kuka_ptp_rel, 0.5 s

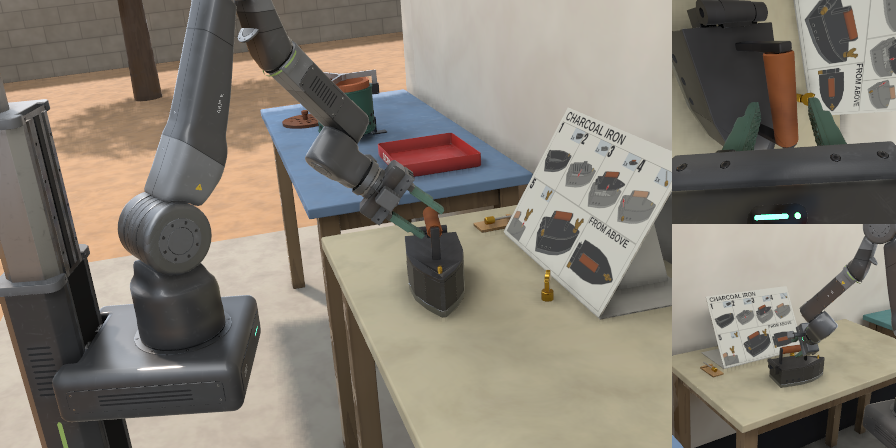R joints -39 33 106 88 -28 29, 499 215 938, 76 0 -65, 65 1 76, 50. Torso joints 459. Camera 418 -1144 1469, -6 93 -36, 99 3 -10

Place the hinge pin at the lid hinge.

PTP_REL {A1 -3.41, A2 -2.26, A3 -5.42, A4 17.59, A5 0.18, A6 5.82}
GRIP(80.0)
